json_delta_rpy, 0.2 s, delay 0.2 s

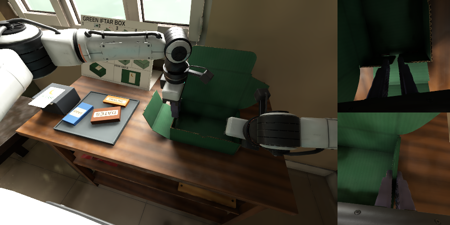R 510 -117 52, 60 1 -80, 1 -100 0, 8. L 519 108 77, 14 0 -99, -99 -1 -14, 19. Base. Head 17 47. Camera 145 23 479, 65 20 -73, 29 -96 0

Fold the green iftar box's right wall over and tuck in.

{"right": {"grip": 0.00}, "left": {"position": {"x": -8.1, "y": -7.1, "z": 7.4}, "rotation": {"roll": -1.4, "pitch": 0.9, "yaw": 7.2}, "grip": 0.00}}
